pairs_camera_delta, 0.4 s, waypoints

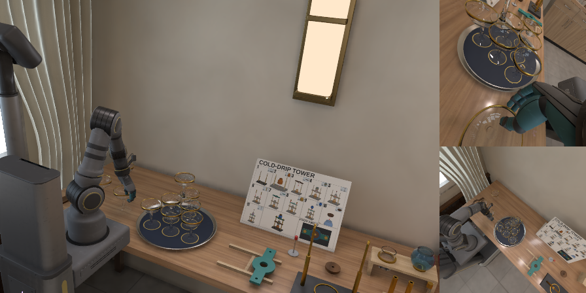R -401 217 1661, -26 69 68, 58 67 -45, 21, tips 13 22 105, 17 56 105, 4 56 106. Base. Camera 977, 8 -92 -39

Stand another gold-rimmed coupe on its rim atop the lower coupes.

position x=-1 y=+2 z=+2 rotation rx=+0.1 ry=+0.0 rz=+0.0 grip=-10 thumb thumb_x=+0 thumb_y=+6 thumb_z=+0 index index_x=+0 index_y=-6 index_z=+0 middle middle_x=+0 middle_y=-6 middle_z=+0 | base forward=+0 left=+0 turn_left=+0.0
